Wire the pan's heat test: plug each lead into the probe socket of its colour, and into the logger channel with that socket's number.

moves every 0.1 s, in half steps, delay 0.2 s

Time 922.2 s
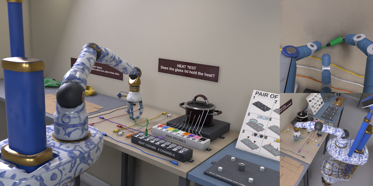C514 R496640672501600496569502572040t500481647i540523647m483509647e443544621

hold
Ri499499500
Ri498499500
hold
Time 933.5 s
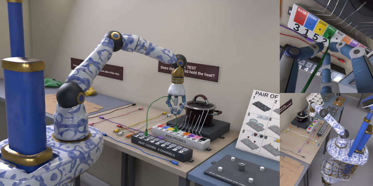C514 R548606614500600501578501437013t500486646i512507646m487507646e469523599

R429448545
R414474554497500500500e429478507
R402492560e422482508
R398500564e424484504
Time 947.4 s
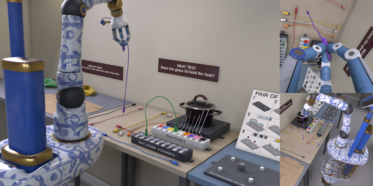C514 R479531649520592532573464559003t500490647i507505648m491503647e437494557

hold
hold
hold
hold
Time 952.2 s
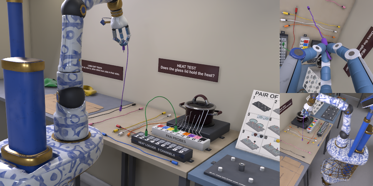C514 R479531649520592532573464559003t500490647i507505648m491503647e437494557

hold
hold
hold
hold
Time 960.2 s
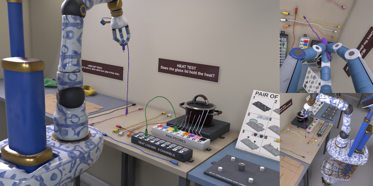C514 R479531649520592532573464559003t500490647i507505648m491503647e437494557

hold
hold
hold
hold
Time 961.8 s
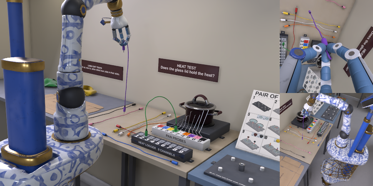C514 R479531649520592532573464559003t500490647i507505648m491503647e437494557

hold
hold
hold
hold
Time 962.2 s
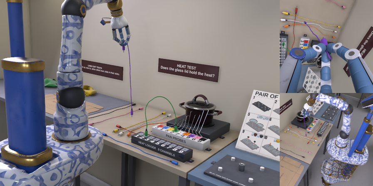C514 R479531649520592532573464559003t500490647i507505648m491503647e437494557

hold
hold
hold
hold
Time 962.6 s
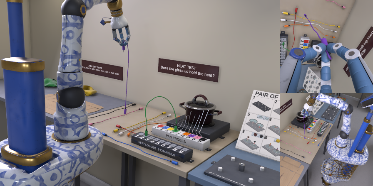C514 R479531649520592532573464559003t500490647i507505648m491503647e437494557

hold
hold
hold
hold
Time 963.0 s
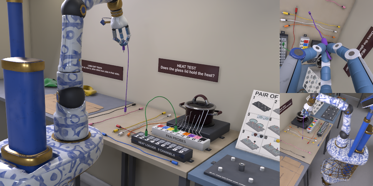C514 R479531649520592532573464559003t500490647i507505648m491503647e437494557

hold
hold
hold
hold
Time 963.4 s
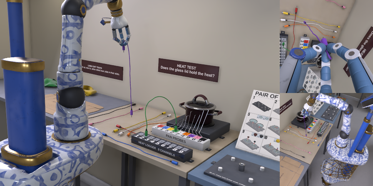C514 R479531649520592532573464559003t500490647i507505648m491503647e437494557

hold
hold
hold
hold
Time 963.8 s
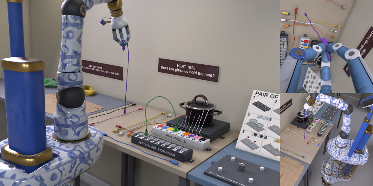C514 R479531649520592532573464559003t500490647i507505648m491503647e437494557

hold
hold
hold
hold
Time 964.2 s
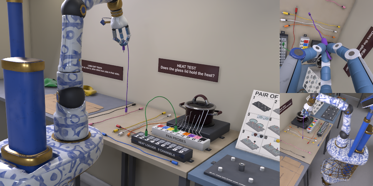C514 R479531649520592532573464559003t500490647i507505648m491503647e437494557

hold
hold
hold
hold
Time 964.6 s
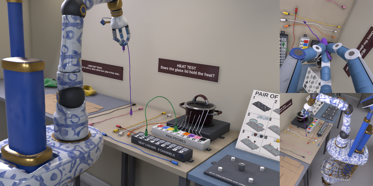C514 R479531649520592532573464559003t500490647i507505648m491503647e437494557

hold
hold
hold
hold
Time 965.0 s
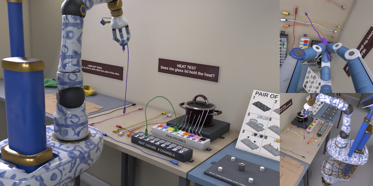C514 R479531649520592532573464559003t500490647i507505648m491503647e437494557

hold
hold
hold
hold
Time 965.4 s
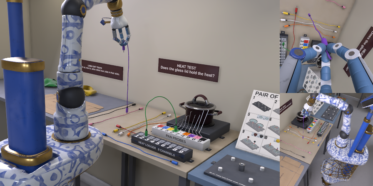C514 R479531649520592532573464559003t500490647i507505648m491503647e437494557

hold
hold
hold
hold
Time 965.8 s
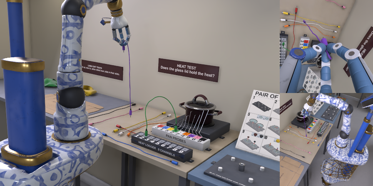C514 R479531649520592532573464559003t500490647i507505648m491503647e437494557

hold
hold
hold
hold
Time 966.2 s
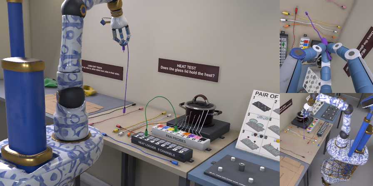C514 R479531649520592532573464559003t500490647i507505648m491503647e437494557

hold
hold
hold
hold
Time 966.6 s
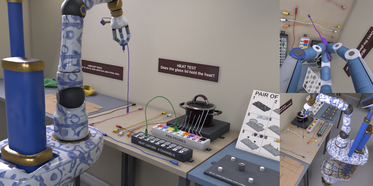C514 R479531649520592532573464559003t500490647i507505648m491503647e437494557

hold
hold
hold
hold
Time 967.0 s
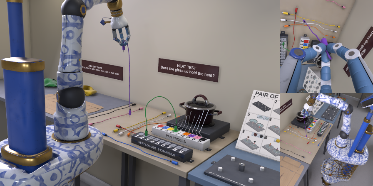C514 R479531649520592532573464559003t500490647i507505648m491503647e437494557

hold
hold
hold
hold
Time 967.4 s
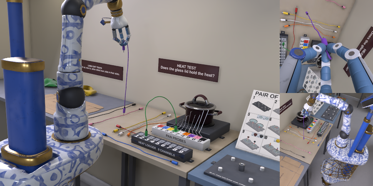C514 R479531649520592532573464559003t500490647i507505648m491503647e437494557

hold
hold
hold
hold
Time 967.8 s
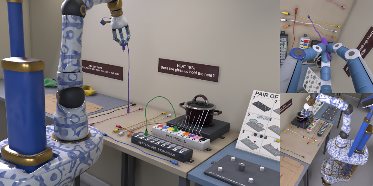C514 R479531649520592532573464559003t500490647i507505648m491503647e437494557

hold
hold
hold
hold
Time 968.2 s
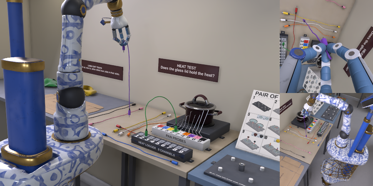C514 R479531649520592532573464559003t500490647i507505648m491503647e437494557

hold
hold
hold
hold
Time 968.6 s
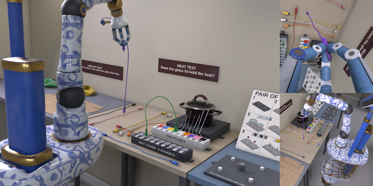C514 R479531649520592532573464559003t500490647i507505648m491503647e437494557

hold
hold
hold
hold
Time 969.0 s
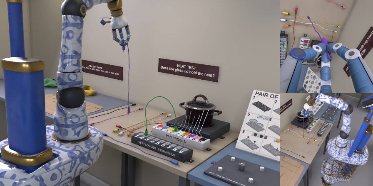C514 R479531649520592532573464559003t500490647i507505648m491503647e437494557

hold
hold
hold
hold
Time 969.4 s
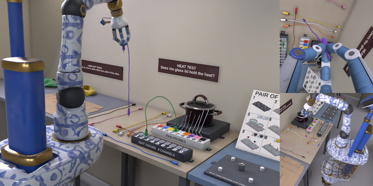C514 R479531649520592532573464559003t500490647i507505648m491503647e437494557

hold
hold
hold
R503500500
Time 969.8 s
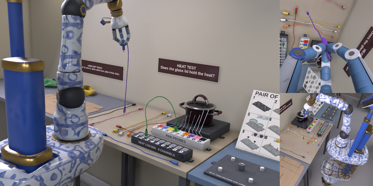C514 R479531649520592532573464559003t500490647i507505648m491503647e437494557

R506504503499494499500
R510512507497488497500
R517522515493478496500
R523530522490470495500e482510553
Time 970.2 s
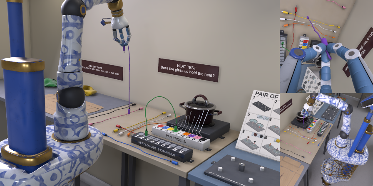C514 R480532650520593532570464561003t500490647i507505648m491503647e436495557

R530538526487464495500
R532540528487460495500
R535542525489458494500
R533542524489458494500
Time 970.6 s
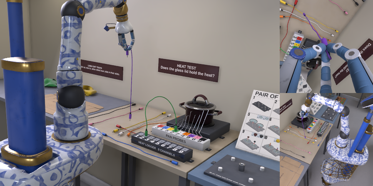C514 R486540655515595528550468580003t500490647i507505648m491503647e434498570

R535540517489458494500
R538538508490456495500
R543536493490456498500
R546532479490456498500
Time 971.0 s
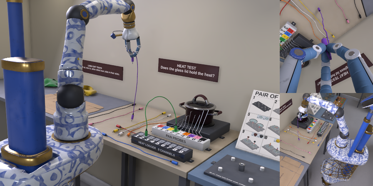C514 R492548659511596525525473593003t500490647i507505648m491503647e436501578

R549530470492454497500
R552530467492454497500
R558530462492454497500
R563530456493452498500
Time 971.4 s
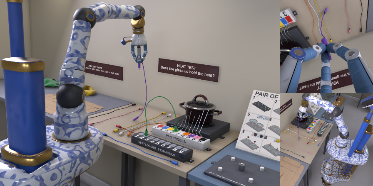C514 R504556653505598520489480597003t500490647i507505648m491503647e444503583

R568528450493452501500
R572530445493452501500
R574536444494454500500e548520513
R574542444494456500500
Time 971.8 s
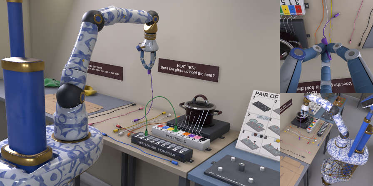C514 R518562643498599515456485588003t500490647i507505648m491503647e454506584

R572546443496460501500
R571552441497462500500
R568556441497466500500
R565558444499470501500
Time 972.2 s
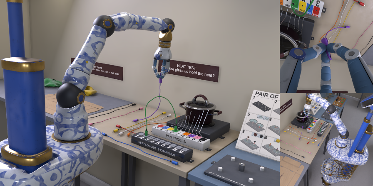C514 R533572631493599511431487571003t500490647i507505648m491503647e466511586

R564562445499472501500
R562564444499474501500
R558562445499476501500
R557560446500480500500e550536497
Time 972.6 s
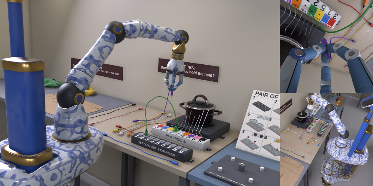C514 R545584620490599509419487557003t500490647i507505648m491503647e475516585

R554556446500484500500
R550552448500486500500
R545548452500488500500
R542546457500492500500
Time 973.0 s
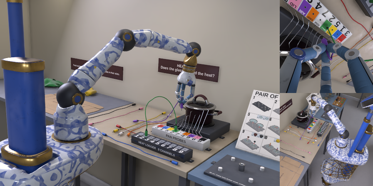C514 R559598608487599507411486544003t500490647i507505648m491503647e488525583

R536546463
R531548468500498500500
R522550477499498499500
R513552485
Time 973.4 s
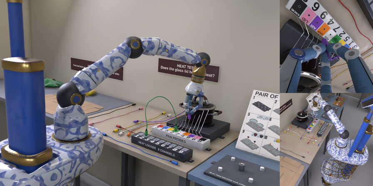C514 R566607600487599506410485540003t500490647i507505648m491503647e495531581

R506548492
R504540496
R503528497
R500518500
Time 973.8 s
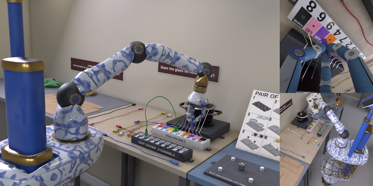C514 R569618597487599506409486540003t500490647i507505648m491503647e499536580

R500508500
hold
hold
hold
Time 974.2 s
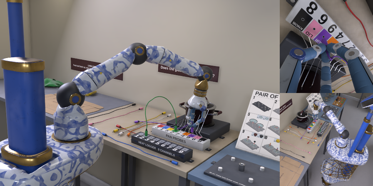C514 R569621597487599506409486540003t500490647i507505648m491503647e500537581

R497504500
R497508500
R499510501
R499510501e500506508
hold
